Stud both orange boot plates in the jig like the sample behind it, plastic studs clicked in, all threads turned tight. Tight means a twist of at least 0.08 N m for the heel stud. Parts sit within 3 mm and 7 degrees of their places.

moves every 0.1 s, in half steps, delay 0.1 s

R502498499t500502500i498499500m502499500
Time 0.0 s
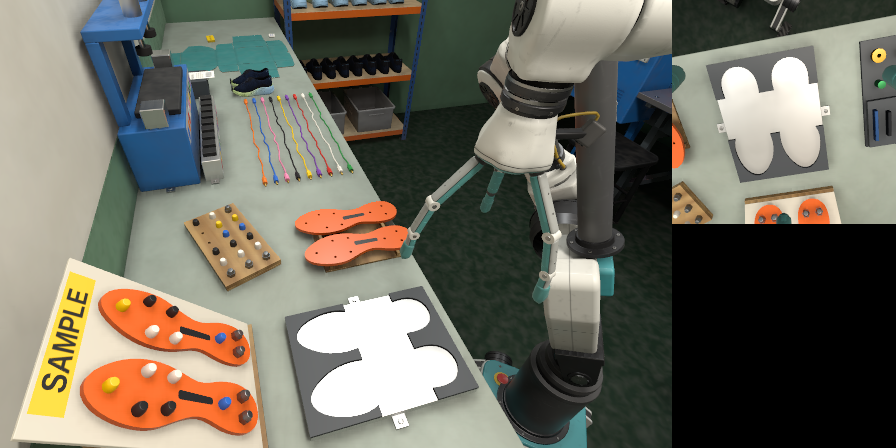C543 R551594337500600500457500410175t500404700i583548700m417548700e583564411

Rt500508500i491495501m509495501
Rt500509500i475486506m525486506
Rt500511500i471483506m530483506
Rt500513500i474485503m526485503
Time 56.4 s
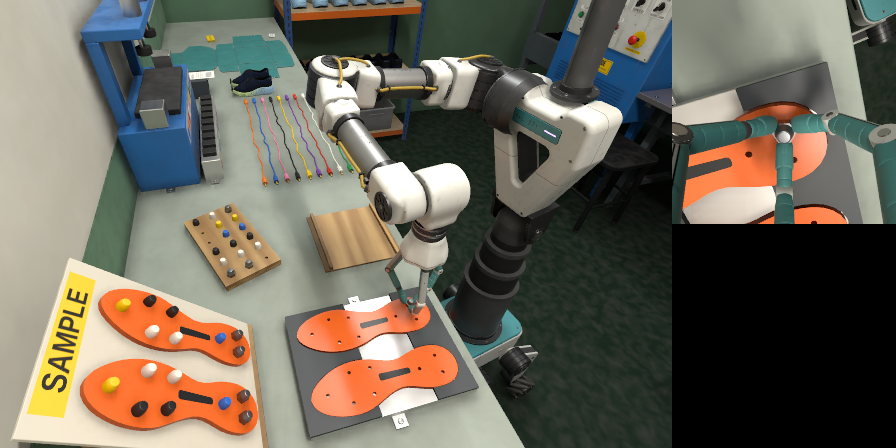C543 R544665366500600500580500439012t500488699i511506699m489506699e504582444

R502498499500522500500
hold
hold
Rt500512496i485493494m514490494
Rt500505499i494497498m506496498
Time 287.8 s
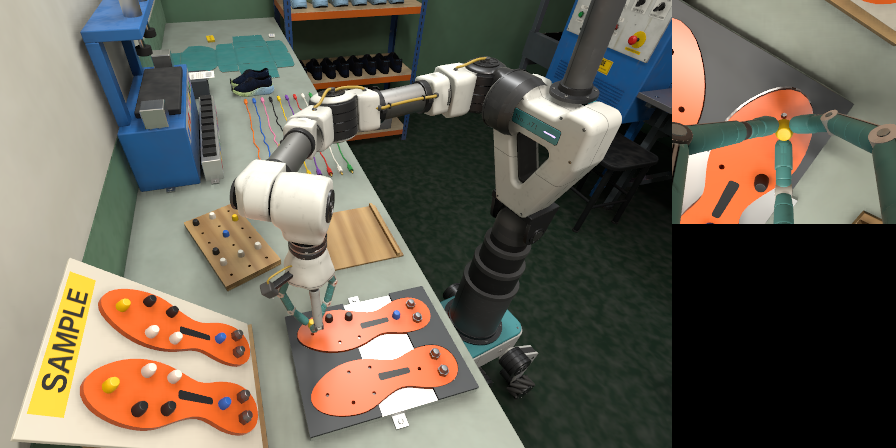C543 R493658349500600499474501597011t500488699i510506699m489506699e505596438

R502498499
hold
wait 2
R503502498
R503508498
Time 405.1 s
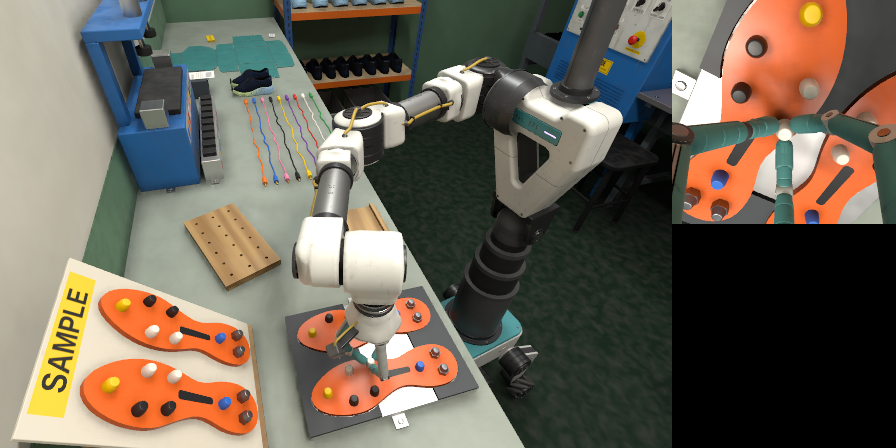C543 R520663332507600507474495596011t500489699i511506699m490506699e517597416

R503510498
hold
R503498501
hold
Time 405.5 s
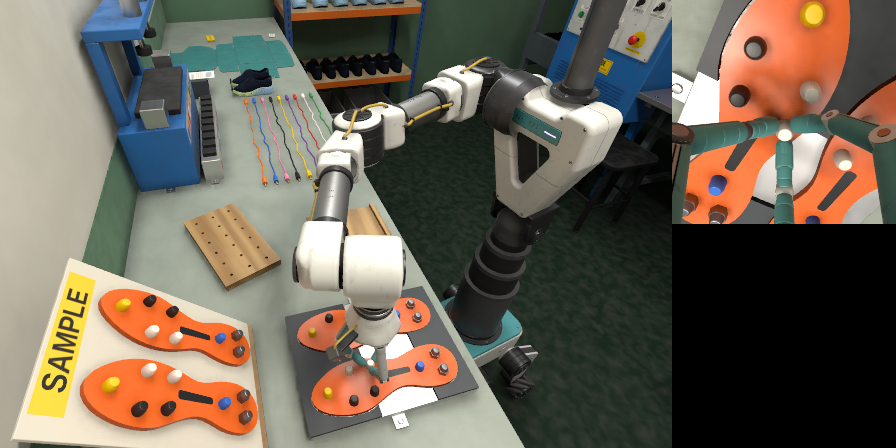C543 R520665332506600507474495596011t500489699i511506699m490506699e517597416

hold
Rt500507498i490494496m510493495
hold
hold
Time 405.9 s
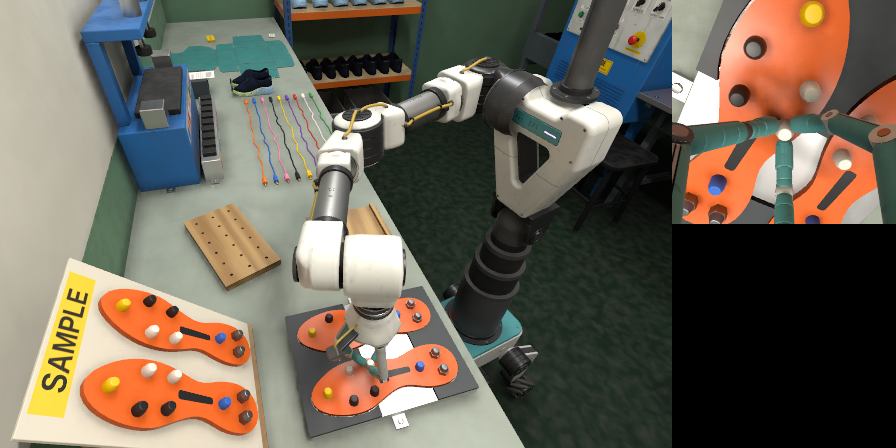C543 R520665332506600507474495596011t500489699i511506699m490506699e517597416

Rt500507498i491495497m509495497
Rt500503499i496498499m504498499
Rt500499500i501500500m500501500
Ri501500500m499500500
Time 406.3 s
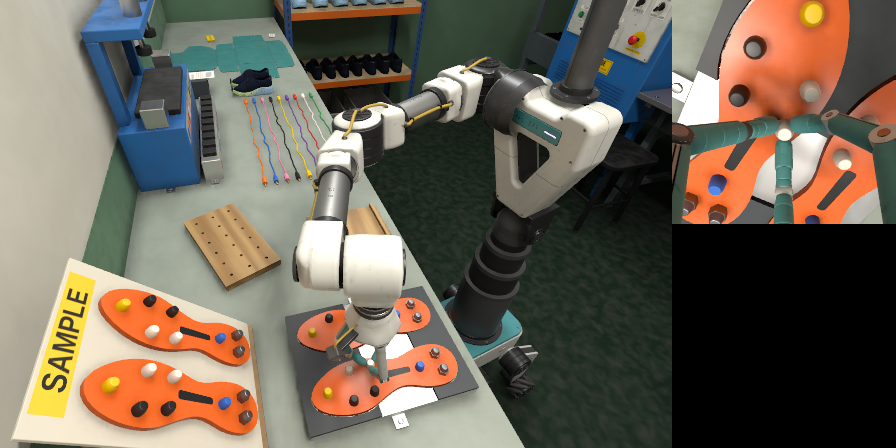C543 R520665332506600507474495596011t500488699i511506699m489506699e517597416

Rt500498500i501501500m499501500
Rt500498500i502501500m498501500
Rt500496500i503502500m497502500
Rt500496500i503502500m497502500
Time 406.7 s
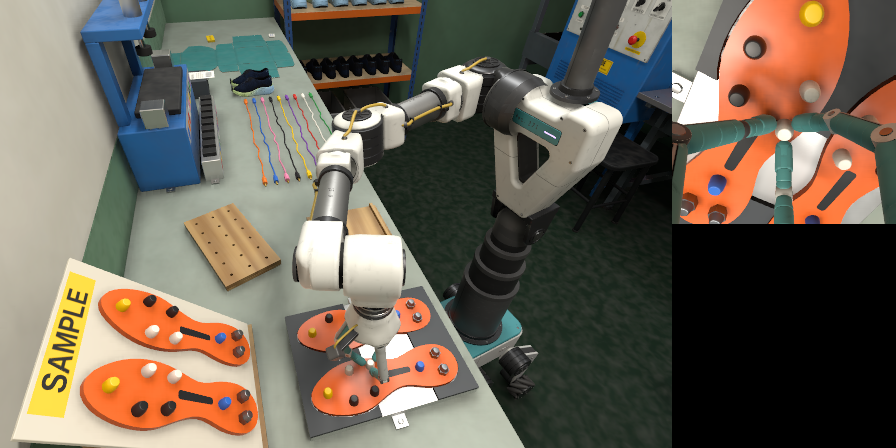C543 R520665332506600507474495596016t500486700i513507700m487507699e517597416

Rt500497500
Rm499501500
hold
Rm499500500
hold
R504498499497500502500
R506496501494500506500
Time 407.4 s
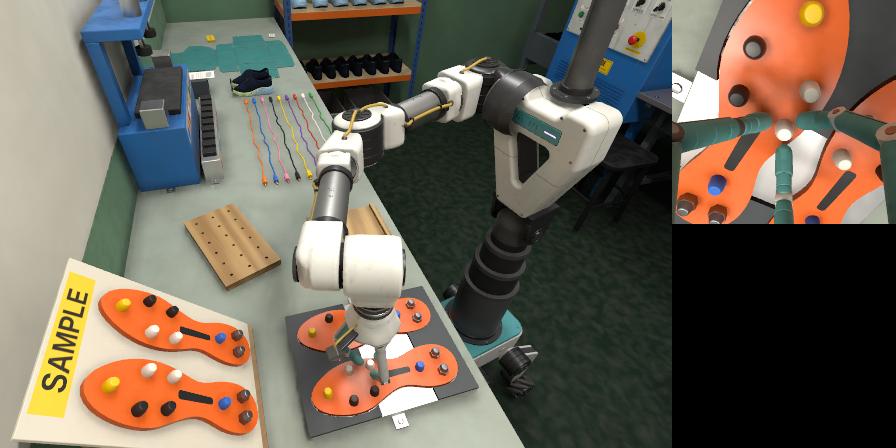C543 R520665332507600507474495596024t500481700i516509700m484509699e517597416

R505496504491500508500
R506496506489500509500
R505496504491500508500
hold
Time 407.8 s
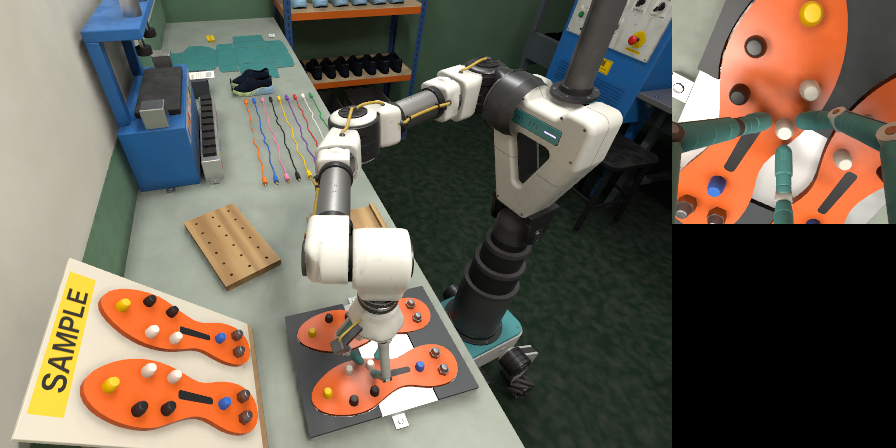C543 R520665332502600502474498597024t500481700i516509700m484509699e515597420

hold
hold
hold
Rt500504500i496498500m503499500
Rt500505500m504498500
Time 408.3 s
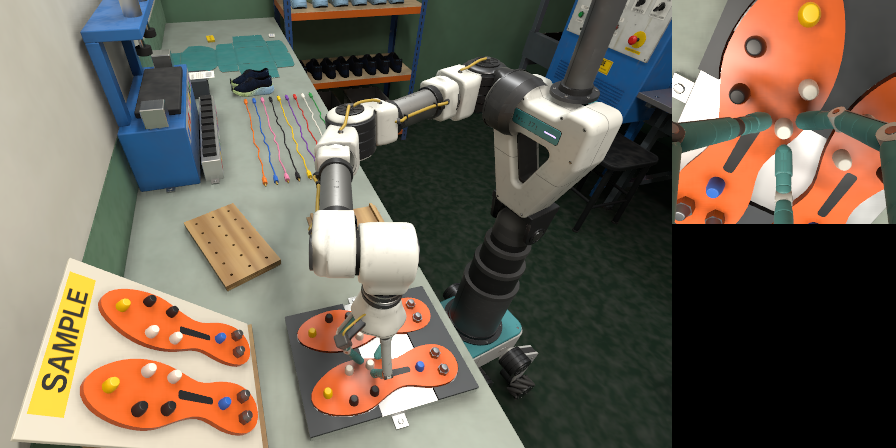C543 R520665332500600500474500597024t500481700i516509700m484509699e514597421

Rt500505500i496497500
Rt500505500i496497500m504498500
Rt500501500i495497500m504498500
Ri500500499m504498500
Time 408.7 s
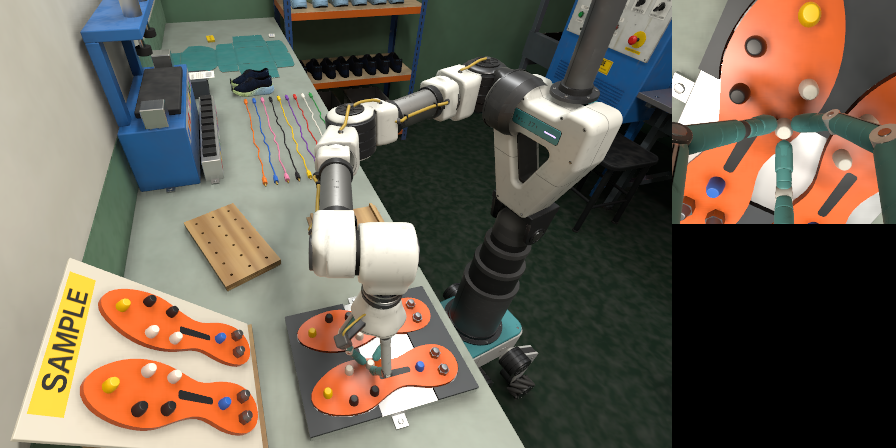C543 R520664332500600500474500597014t500487700i512507700m488507699e514597421

Rt500503499i497498499m501499500
Rt500508498i492495497m506497498
Ri490494497m506496497
Rt500507498m507496497
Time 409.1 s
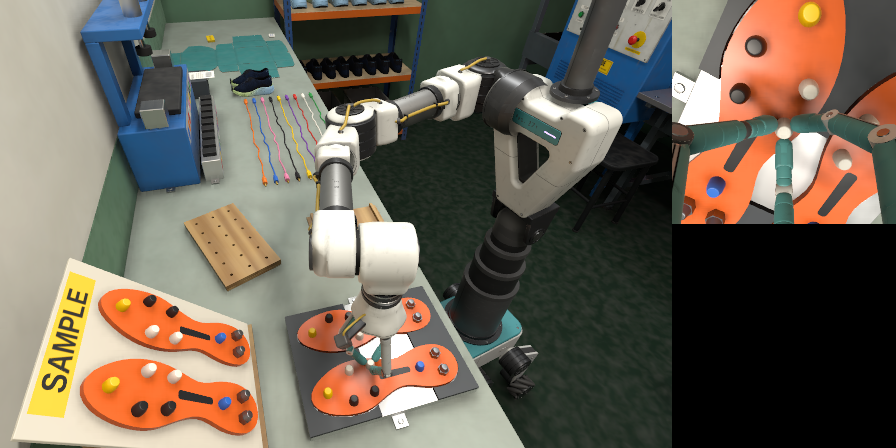C543 R520664332500600500474500597012t500488700i511506700m490506700e514597421

hold
Ri492495497
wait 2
R502502499t500509496i488493495m510495496
R502504499t500518492i477486489m521488490
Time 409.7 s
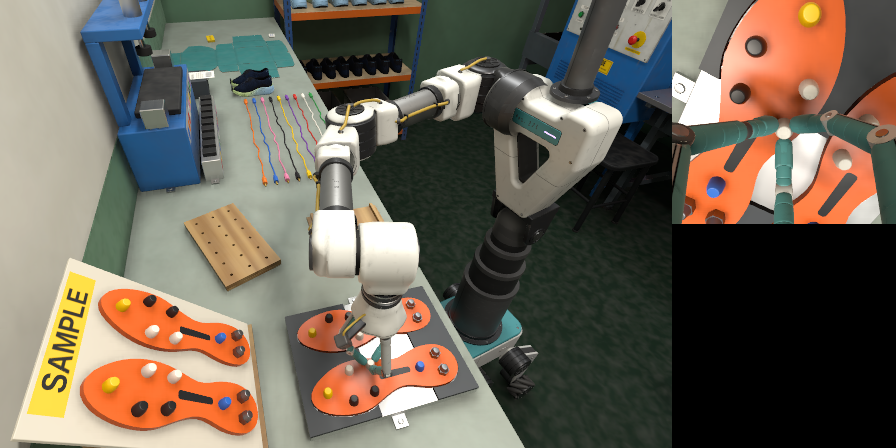C543 R520664332500600500474500597011t500488700i510506700m490506699e514597421

R503506501t500528488i465479481m533481482
R503510501t500533485i458475475m540477476
R503514501t500536482i454472470m544475472
R503520501t500540479i450470465m548473467
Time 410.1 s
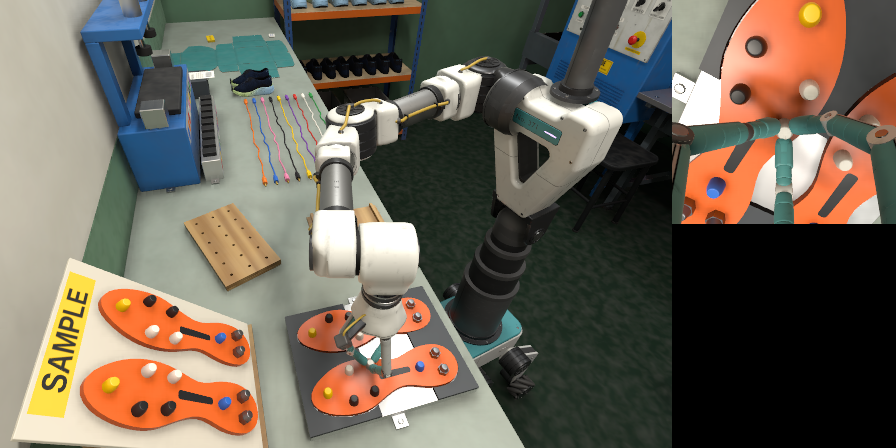C543 R520665332500600500474500597007t500491698i509506699m492505698e514597421

R502526499t500539480
R503530501i451470466m547473468
R501532502t500539480
R501536502
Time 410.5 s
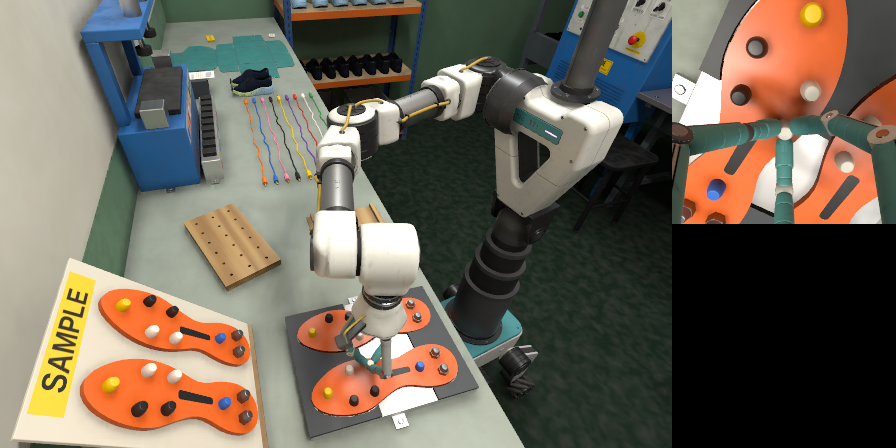C543 R521665332500600499474501597007t500491697i509506698m492505697e514598421

hold
R501534502
R501524502
R501512502
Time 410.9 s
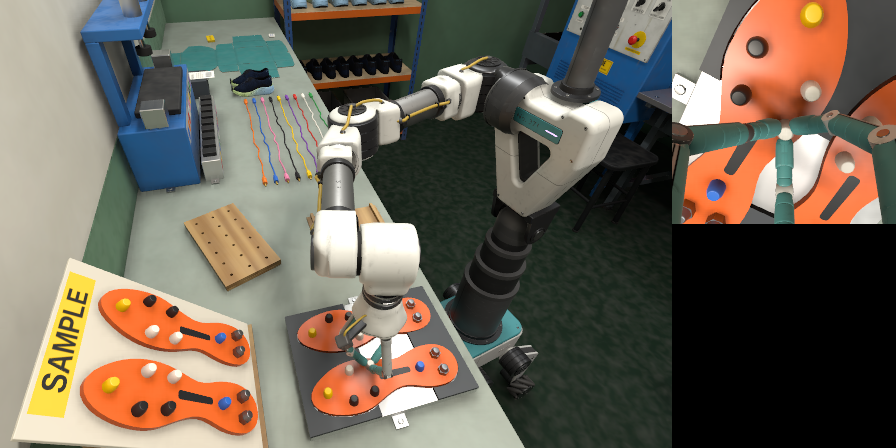C543 R521665332500600499474501597007t500491697i509506698m492505697e514598421

R501506502
R501500502
hold
hold
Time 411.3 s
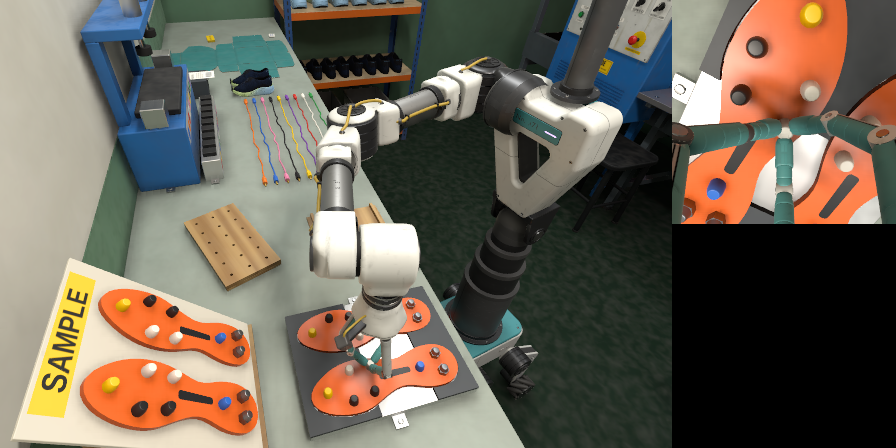C543 R521665332500600500474500597006t500491697i509506698m492505697e514597421

hold
R503498501
hold
hold
hold
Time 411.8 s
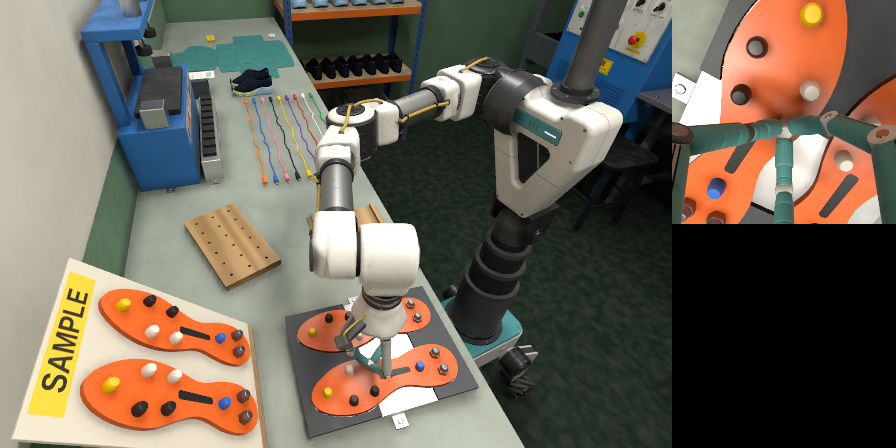C543 R521665332500600500474500597006t500492697i509506698m492505697e514597421

Rt500524490i468481483m530483484
Rt500504498i494497498m505497498
Rt500499500i501500500m499500500
Rt500499500i501500500m499501500
Rt500499500i501501500m499501500
Rt500499500i501501500m499501500
Rt500492500i507504499m493504500
Rt500483501i512507500m488507501
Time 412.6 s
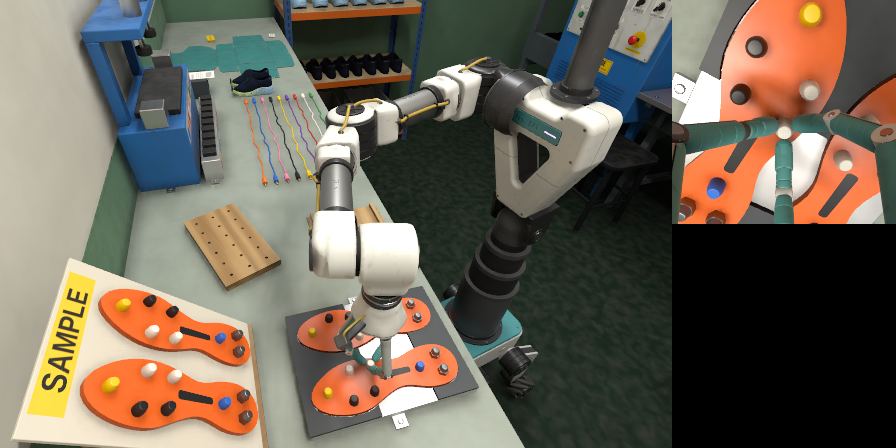C543 R520665332500600500474500597014t500487698i512508699m489507698e514597421

Rm489507501
Rt500493501i506503501m493504501
hold
hold
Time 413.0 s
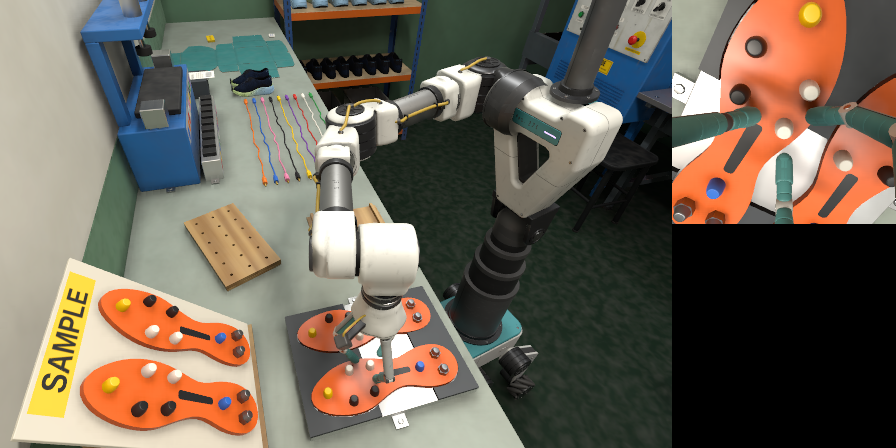C543 R520665332500600500474500597043t500471699i524514700m476514699e514597421

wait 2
R502496499
R502488499
R503476501
R503456501
R502440511500512500500
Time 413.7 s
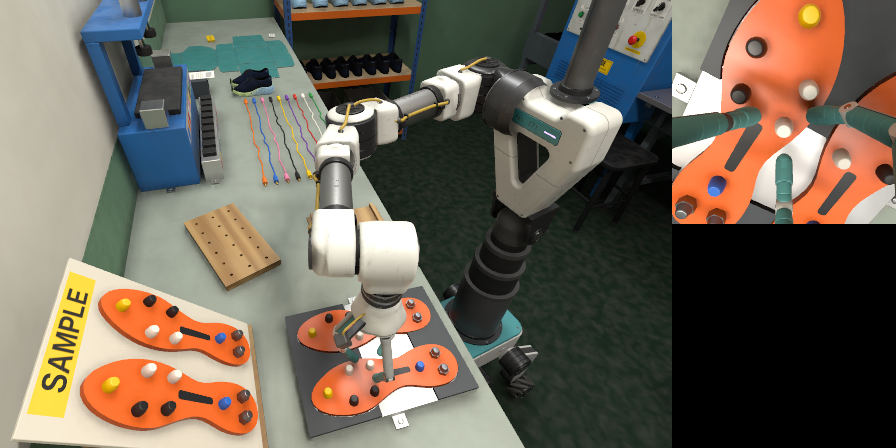C543 R520663332500600500474500597043t500471699i524514700m476514699e514596421

R499430534500540500500
R497430567500572500500
R492442604500598500500
R488454630501614502500
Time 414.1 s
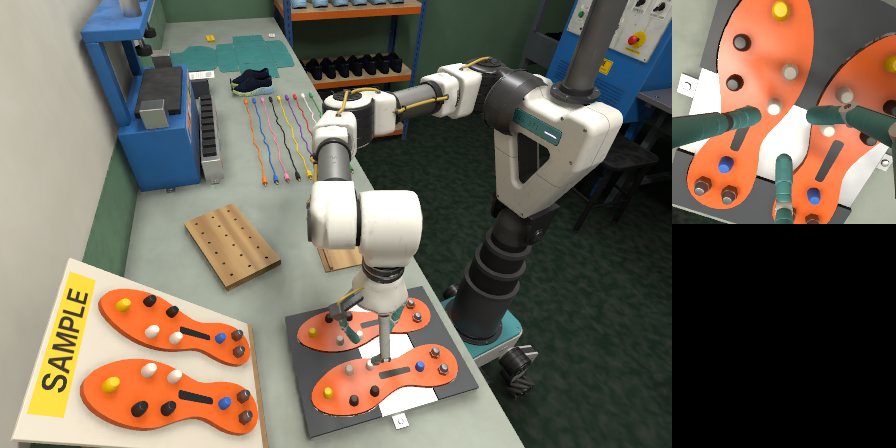C543 R520653337500600500493500600043t500471699i524514700m476514699e511591426

R488466645502622499500
R489470649502624499500e457482637
R489474649502624499500e466476640
R491476645503624498500e477474638
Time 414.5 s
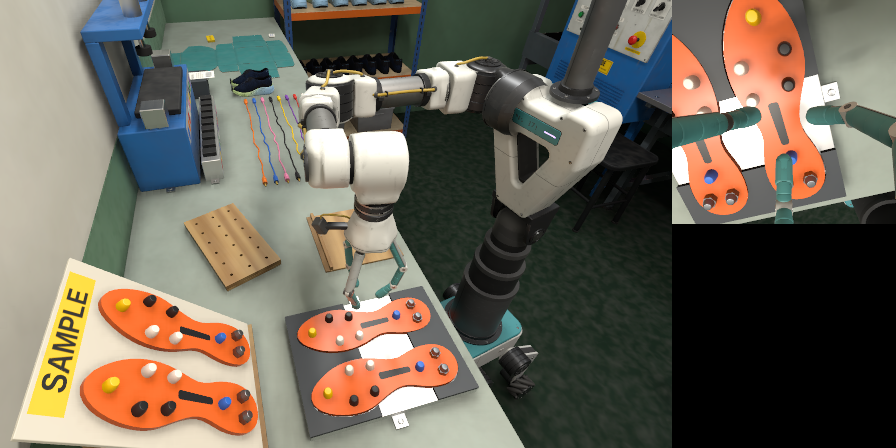C543 R517646361500600499559501581043t500471699i524514700m476514699e502589448

R492478633502624499500
R493482615502618499500
R494484595502606499500
R496486573503588498500
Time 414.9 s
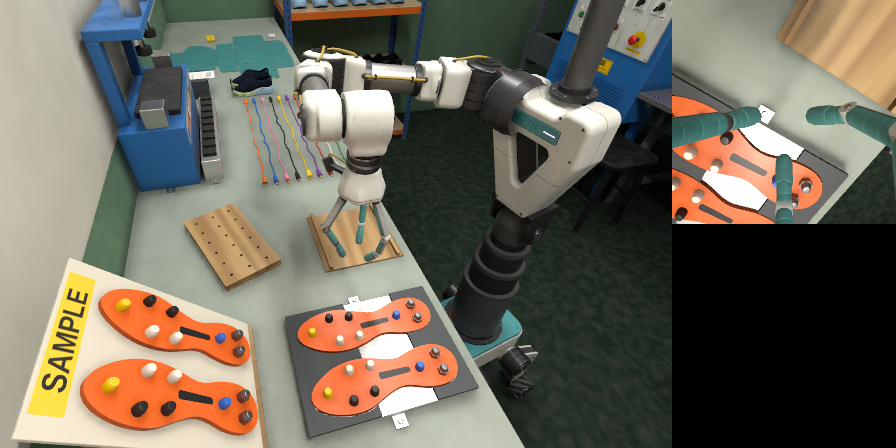C543 R515642385499600499598501521043t500471699i524514700m476514699e499585471

R498490552503564498500
R499494532502540499500
R503496515502520499500
hold
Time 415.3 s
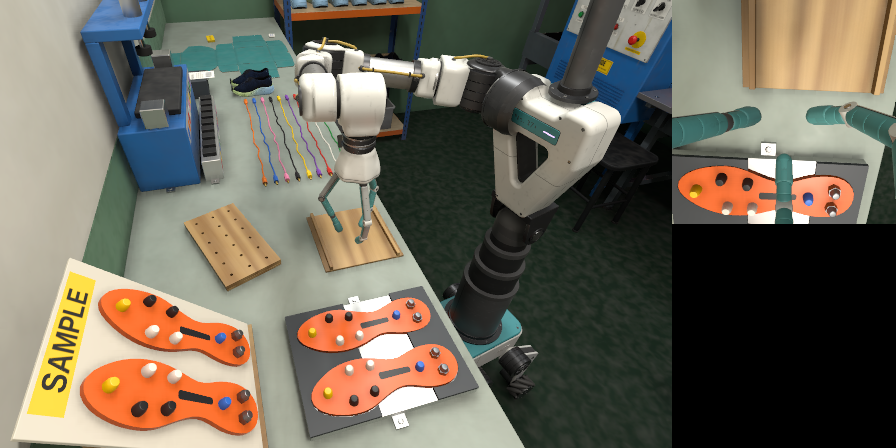C543 R514640395500600500597500477043t500471699i524514700m476514699e499585481

hold
hold
R502498499
hold
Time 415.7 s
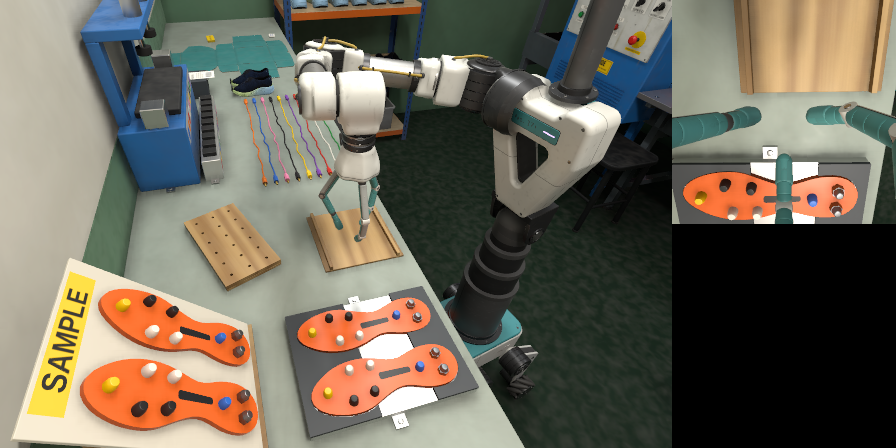C543 R514640396501600500597499474043t500471699i524514700m476514699e499585481

hold
hold
hold
hold
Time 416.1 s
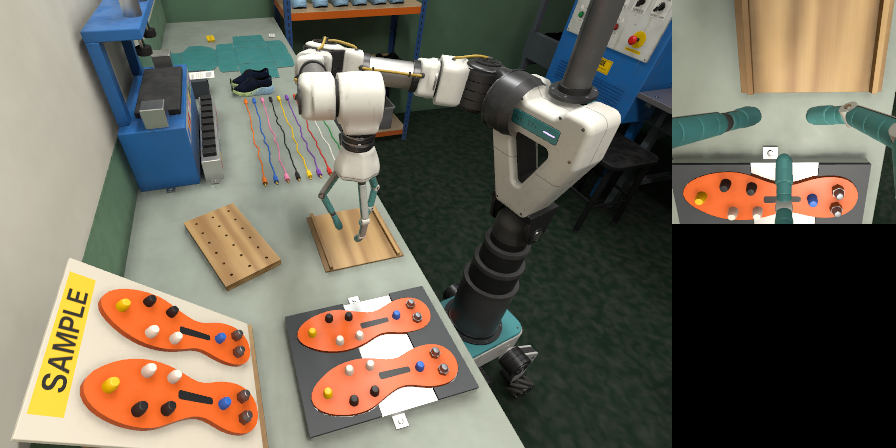C543 R514640396501600500597499474043t500471699i524514700m476514699e499585481

hold
hold
hold
hold
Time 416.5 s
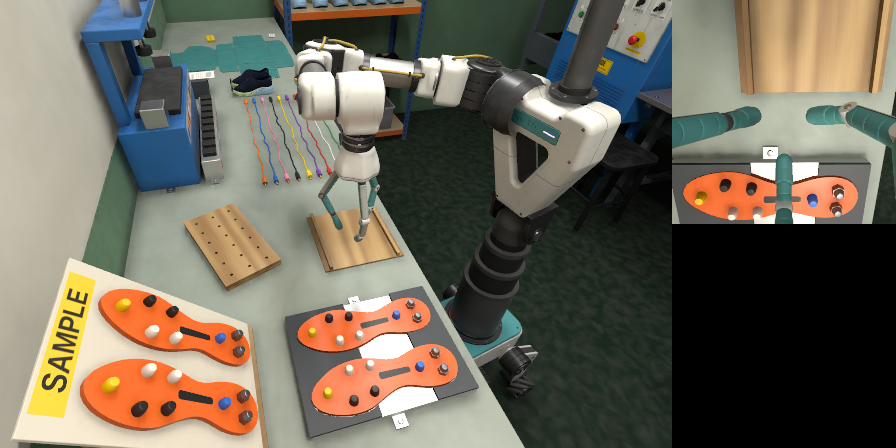C543 R514640396501600500597499474043t500471699i524514700m476514699e499585481

done
